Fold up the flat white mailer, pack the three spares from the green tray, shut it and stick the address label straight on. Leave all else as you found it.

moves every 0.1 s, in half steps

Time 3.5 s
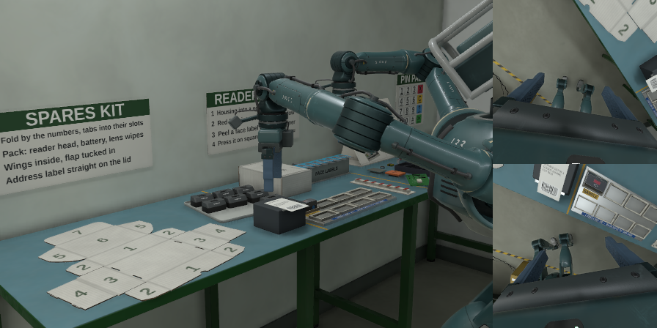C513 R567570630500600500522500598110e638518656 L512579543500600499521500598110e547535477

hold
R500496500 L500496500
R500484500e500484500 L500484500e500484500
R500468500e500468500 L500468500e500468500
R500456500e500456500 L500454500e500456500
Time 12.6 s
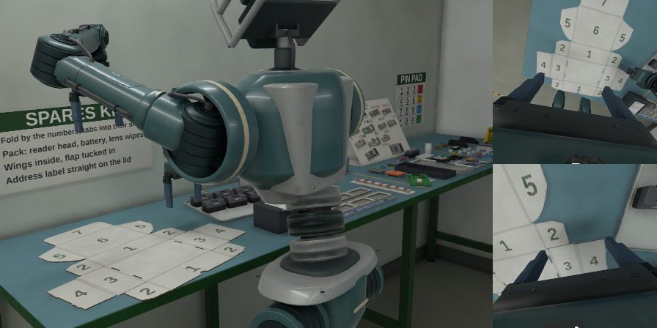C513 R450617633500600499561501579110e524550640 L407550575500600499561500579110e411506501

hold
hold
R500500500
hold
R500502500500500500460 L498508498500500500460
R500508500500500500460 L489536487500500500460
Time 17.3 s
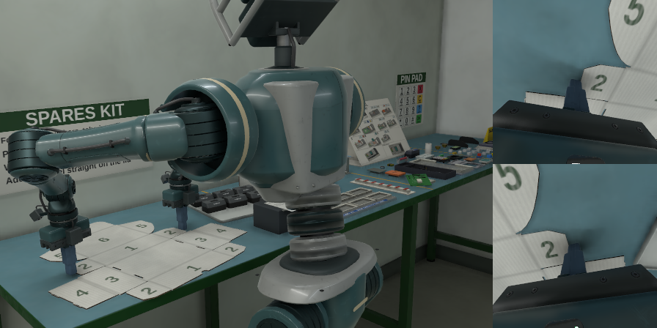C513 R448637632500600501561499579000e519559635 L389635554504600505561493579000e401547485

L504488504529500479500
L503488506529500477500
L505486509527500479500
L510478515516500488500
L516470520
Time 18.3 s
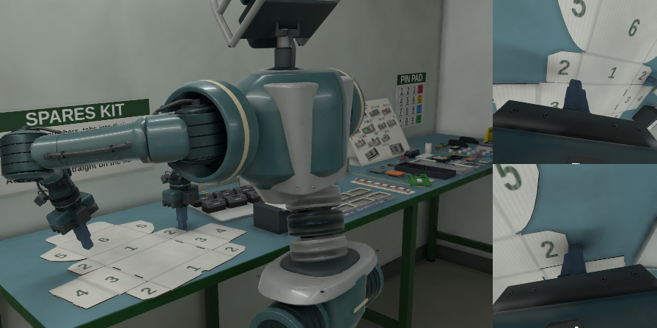C513 R448637632500600501561499579000e519559635 L398623566521594527557466574000e400546481

L544520557
L538540551
L529550542
L519552526
L510544515e511520523
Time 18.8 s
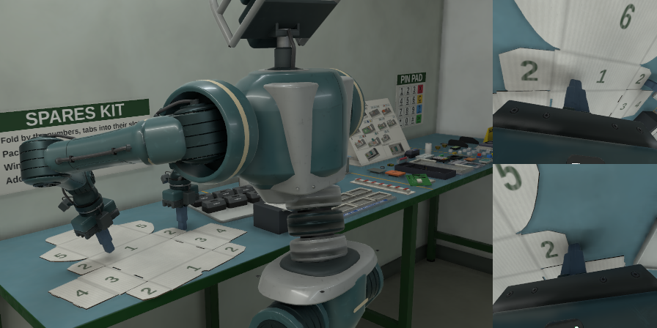C513 R448637632500600501561499579000e519559635 L408632578521594527557466574000e403552494

L503528506e507508511
hold
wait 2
R497504494
R495504491
R495496491491500505500
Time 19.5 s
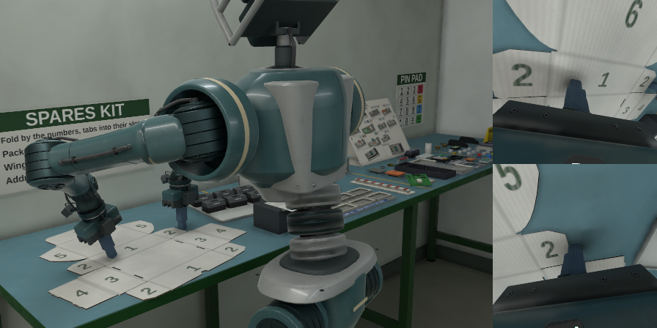C513 R448637632500600501561499579000e519559635 L408635579521594527557466574000e404553495

R495490491482498512500
R493486491474498519500
R493486489469500523500
R489486487469500525500
R488484482473500523500
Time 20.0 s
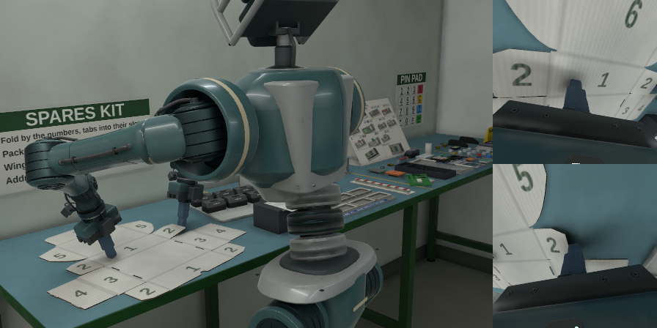C513 R447634631484596479559527576000e527560638 L408635579521594527557466575000e404553495

R482476478482498514500
R477468469491498507500
R468462460
R467462454 L502504500
R458470445
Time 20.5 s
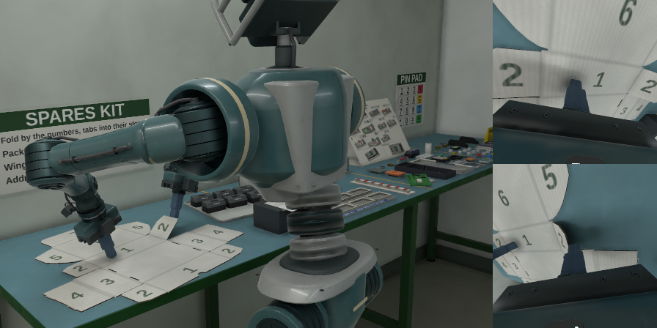C513 R442624624479594474557533575000e527559638 L408635579521594527558466575000e404553495

R453486436
R451508434
R454518442 L500498498
R462538449 L502472496498500502500
R467550458 L507442493494500503500
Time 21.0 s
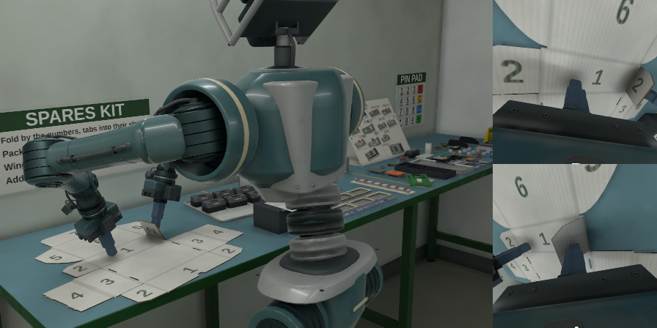C513 R430629609479594473557534575000e516561633 L408632578520594526558467575000e404552495

R479552471 L510420485491500507500
R488546482 L517422472491500507500
R497528494 L529448443489500507500e487446458
R500508496 L542476418489500507500
R502482496502500496500 L543500404487500509500
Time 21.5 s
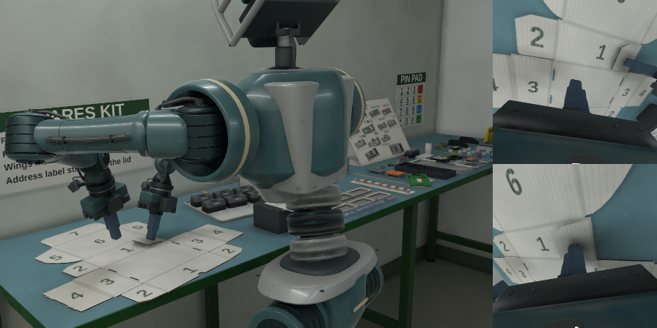C513 R428635606479594474557534575000e512565629 L416618565513598518560478577000e400539486

R509452493505500493500 L542510400487500509500
R519424492509500493500 L540514398489500507500
R533420492511500493500 L534520397489500507500e499492439
R560446489511500493500 L526526396489500507500e502494444
R586476484511500491500 L522528396489500509500
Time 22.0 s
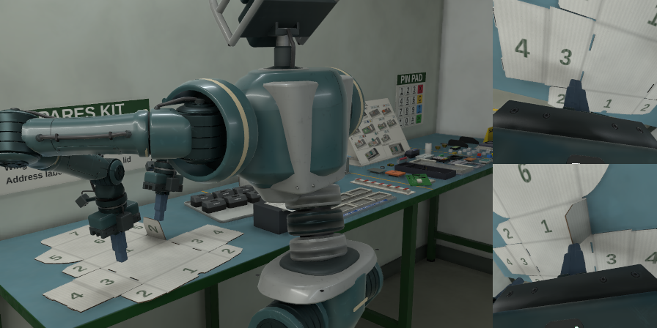C513 R438620603485597481559524577000e515556634 L424623538506600508561490579000e400537470

R605498484511500491500 L522530396489500509500
R607506484511500491500 L520532400487500507500
R608516488511500491500 L515542421489500505500
R605522494511500491500 L510548447494500503500
R606526502511500491500e563492513 L505546474e506536487
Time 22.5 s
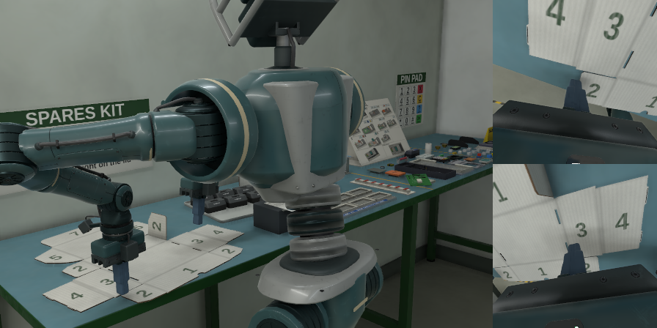C513 R466622600492599492560511579000e532555641 L428633518501600500561499579000e402540457

R604528506511500491500 L501536492
R604530508509500491500 L498520498
R600534508509500491500 L500506500
R580542505509500491500
R552550502
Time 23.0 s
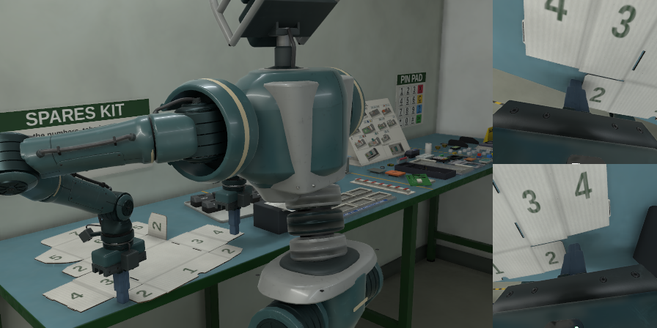C513 R490632601500600500561501580000e549554642 L428637517501600500561499579000e402544457

R526546503502500496500
R508536503
R500520500
hold
hold
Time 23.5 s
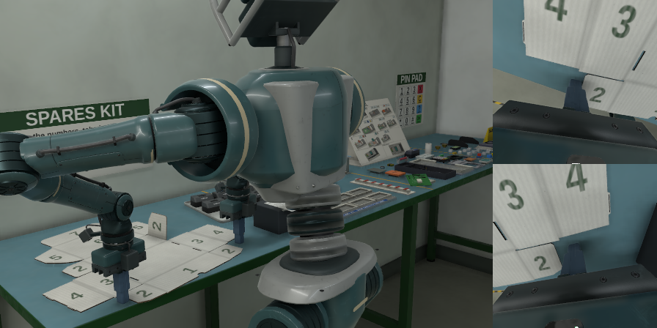C513 R492637601500600500561500580000e550557641 L428637517501600500561499579000e402544457

R499488494 L496482498
R495472487 L493468491
R494482483 L491482487
R496506483 L493510487
R497522490 L495522493
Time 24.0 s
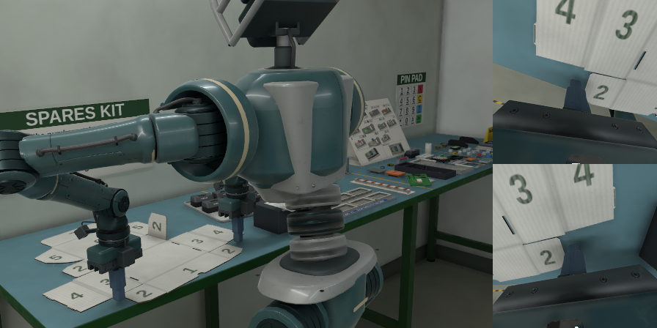C513 R491635598500600500561500580000e548557641 L427634515501600500561499579000e403543453

R498522496 L498520498
L502512498
hold
hold
hold
R493506491 L505502509
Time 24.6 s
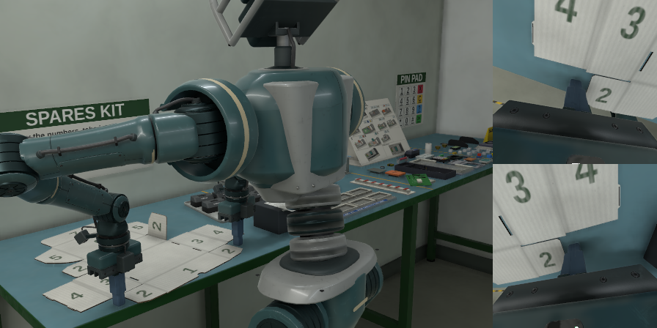C513 R491637598501600500561499580000e547558641 L427637515501600500561500579000e403544453

R488506484 L510502515
R486506482 L514504520
L512504518
L509504513
hold
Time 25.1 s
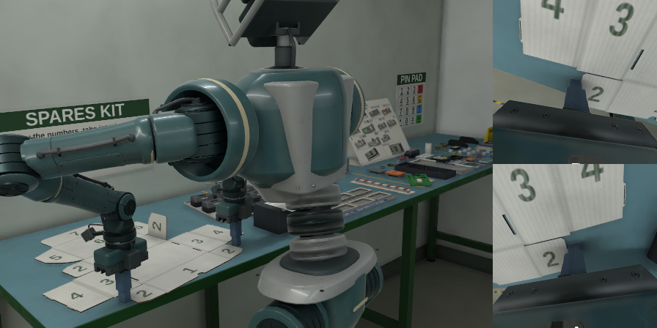C513 R490637596501600501561498580000e545559641 L429637518500600499561500579000e402545458

L504498504509500493500
L503490506518500488500
L502486504524500483500
L502484504529500477500
L504486504529500477500
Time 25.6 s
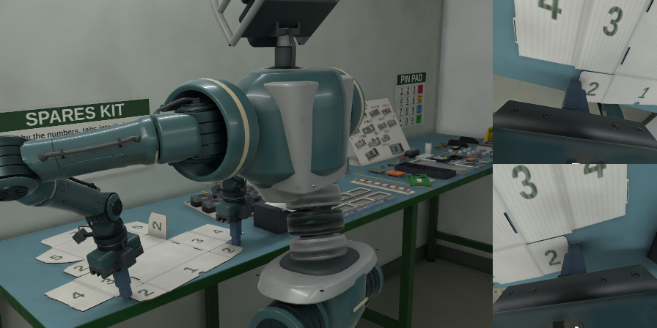C513 R490637596501600501561498580000e545559641 L430634519514597518559477577000e406544447

L505486509526500481500
L510478515518500488500e508488481
L516470522e498488504
L523462531
L528462537
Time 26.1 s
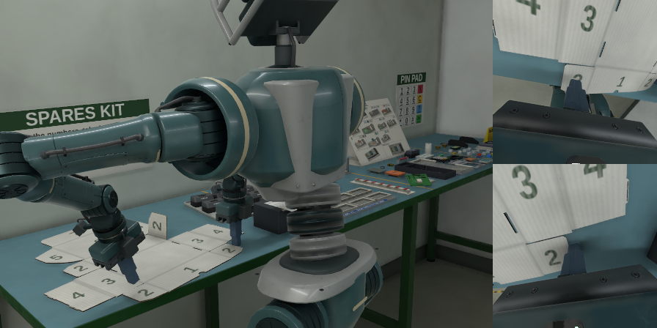C513 R490637596501600501561498580000e545559641 L434626525521594527557466574000e407542443

L535470546
L540482553
L544502557
L544520555e478518582
L539538549
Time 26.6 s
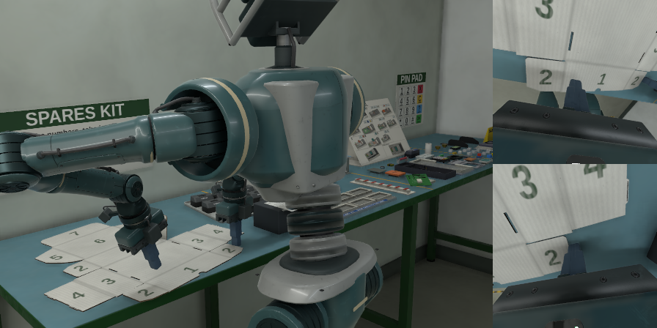C513 R490637596501600501561498580000e545559641 L445626538521594527557466574000e402544460

L530550540
L519552528
L510544515
L503526506
hold
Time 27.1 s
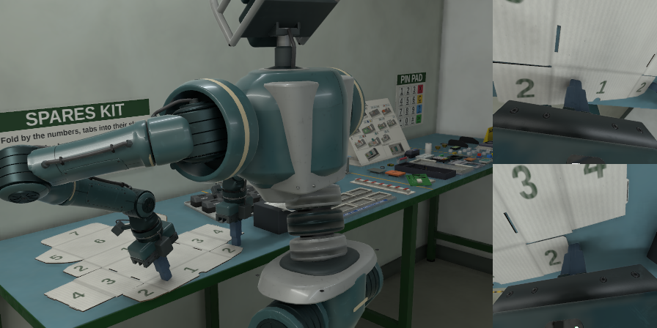C513 R490637596501600501561498580000e545559641 L449635544521594527557466574000e401552470

hold
R493506491
R491504489498500504500
R491498489491500509500
R491492489482500516500
R491486489473500521500
R489484487469498525500
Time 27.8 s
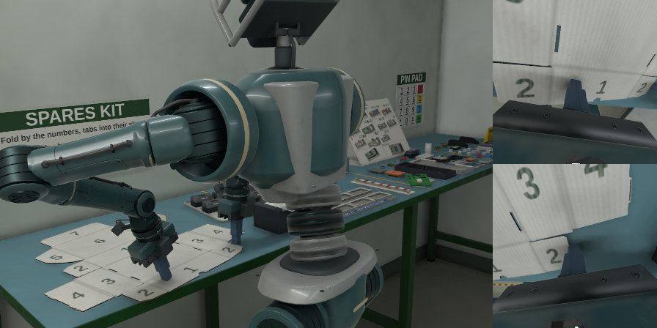C513 R490636596494599492561510579000e551558641 L449635543521594527557466575000e401552470

R488486484469498525500
R484484480471498523500
R479474473480500516500
R474466465
R465460456493498505500
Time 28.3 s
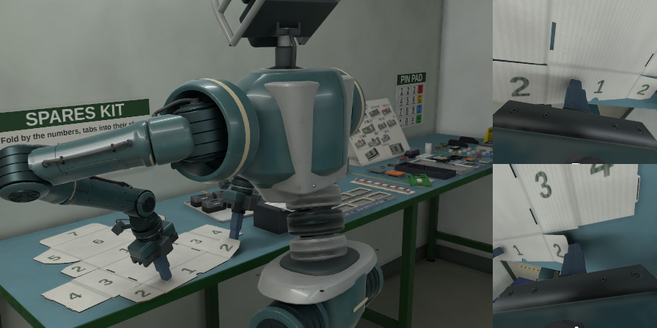C513 R488630593481595475558531575000e560555641 L449635543520594527557466575000e401552470

R462460449e455502505
R451470436e435508505 L502508502
R447488434
R453500440
R456516445500502502500 L500502502
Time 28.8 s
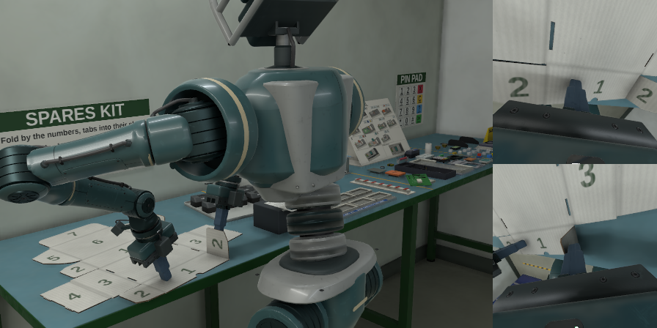C513 R477624579480594473557533575000e544558641 L449635543521594527557466575000e401552470

R460536449 L498476504498500502500
R466550460 L491446505494500503500
R479552473 L481422506491500505500
R488544484 L469424506491500507500e493440507
R495526491 L440448513489502509500e495450509
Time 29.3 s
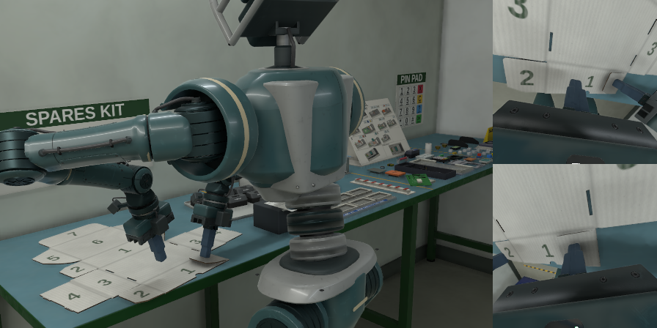C513 R470635570480594474558533575000e533567637 L445622545517596522558472576000e400543471

R498510496 L413476520489502509500e497470506
R496484500502500496500 L395498520489500509500e499484508
R492454503505500494500 L391506518489500509500
R485428510509498495500 L392512512489500509500
R478424520511498493500 L392518508489500509500
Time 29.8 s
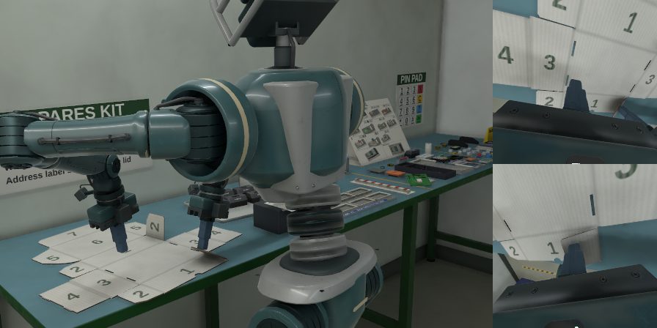C513 R468627571482596477558529576000e529563637 L419620549510599512561484578000e400538474

R458448533511500489500 L393526500489500509500
R440478545511500489500 L394530496489500509500
R432500552511500491500 L394532496491500509500e501506524
R429508554511500491500 L398534496491500509500e501510530
R429510554509500491500e452490482 L420540495493498507500
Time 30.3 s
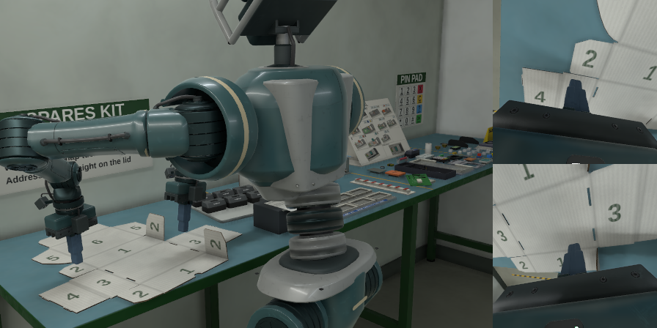C513 R453621583490599487560516579000e517557635 L392627549503600503561496579000e400541480

R432510552509500493500e452488480 L446548496493498505500
R431508554511500493500 L474542499498500504500
R432514552511500493500 L492538499
R430514552511500493500 L498520500
R436518549511500493500
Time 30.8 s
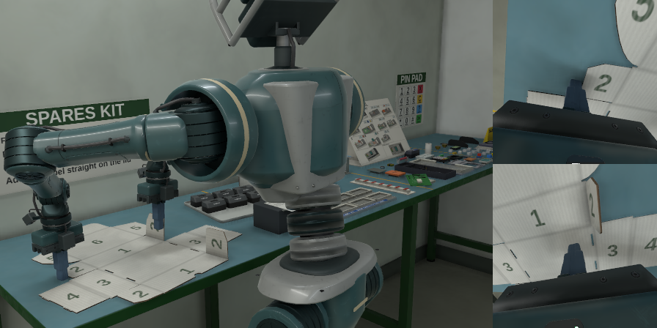C513 R435624597498600496560504580000e504555628 L385637548501600500561500579000e400546484

R451534537507500495500 L500504500
R471550523504500496500
R489556511
R496550504
R500540500
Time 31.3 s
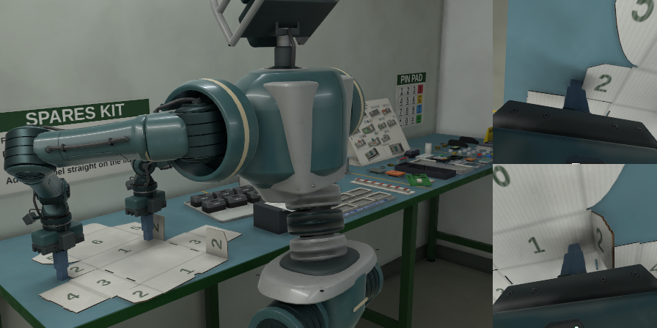C513 R428635603501600500560499580000e497559621 L385637548500600500561500579000e401546484

R500532500
R500520500
hold
hold
L501504510
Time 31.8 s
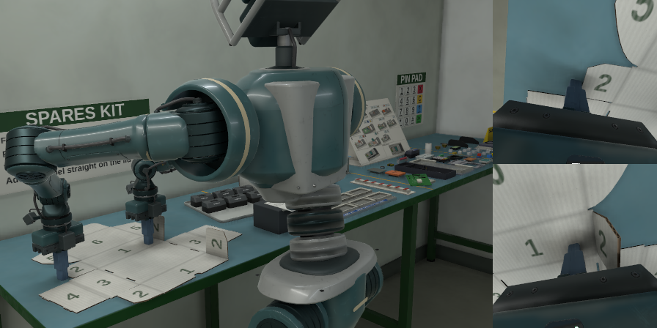C513 R428636602500600501560499580000e497560620 L385637548500600500561500579000e401546484

L502504518
L504504519
L503502510502500498500
L501496508509500493500
L501490510518500488500
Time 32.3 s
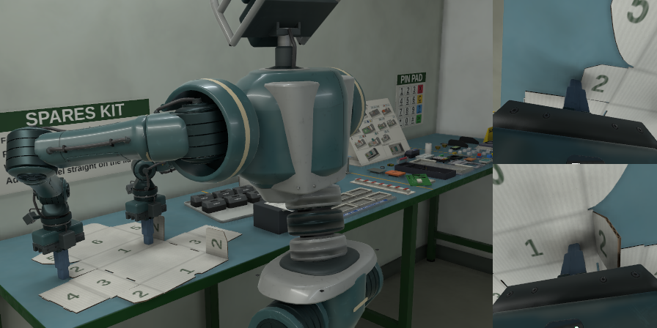C513 R428636602500600501560499580000e497560620 L385636549503600503561496579000e401546485

L503486510526500481500
L505484511531500477500
L507486513531500477500
L508484517527500479500
L513476524518500486500
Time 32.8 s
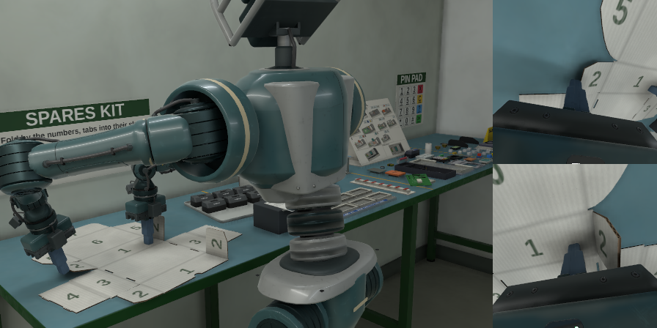C513 R428636602500600501560499580000e497560620 L386633550520595525557468575000e401550474

L520466533
L529460544
L536462553
L540474557
L540482557e500488538
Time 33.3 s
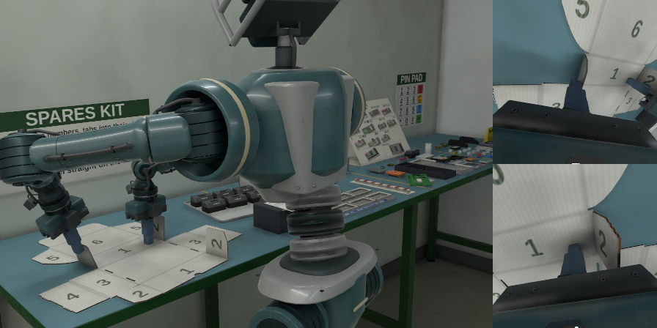C513 R428636602500600501560499580000e497560620 L394623561521594527557466575000e400547477

L543500559e503498547
L543520559e506510549
L536540551e508520549
L529552542
L519554528
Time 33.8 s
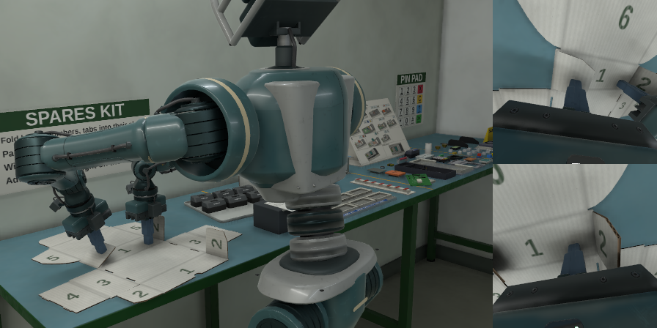C513 R428636602500600501560499580000e497560620 L404631574521594527557466575000e402550490

R500516500 L512546518
R494494499 L503528508
R494470495 L502510504
R517460476 L504484500498500502500
R549468459 L506456497496500504500
